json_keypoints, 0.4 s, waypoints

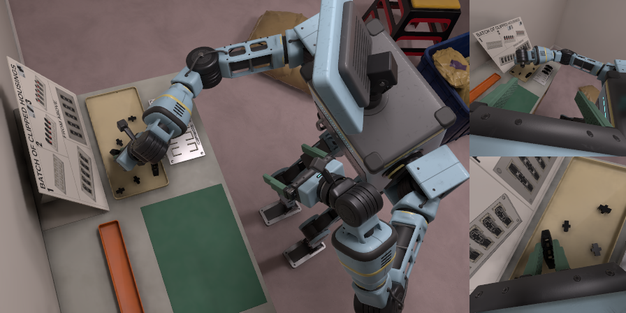R 675 -296 54, 26 -47 -84, -88 -47 -1, 20. L 414 79 458, 15 -83 -54, -98 -19 2, 110. Base. Camera 891 389 1515, -32 -32 -89, -86 49 13
{"right": {"points": [643.8, -239.7, 155.5, 692.4, -286.5, 54.3, 657.5, -305.3, 54.0]}, "left": {"points": [396.2, 177.7, 523.4, 350.2, 66.2, 459.7, 477.7, 91.0, 456.6]}, "base": [0.0, 0.0, 0.000]}

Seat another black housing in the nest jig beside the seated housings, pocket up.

{"right": {"points": [582.5, -246.8, 176.1, 637.2, -284.7, 75.0, 613.1, -305.4, 74.7]}, "left": {"points": [396.3, 177.8, 523.5, 350.2, 66.2, 459.8, 477.8, 91.0, 456.8]}, "base": [-0.1, 0.0, 0.000]}
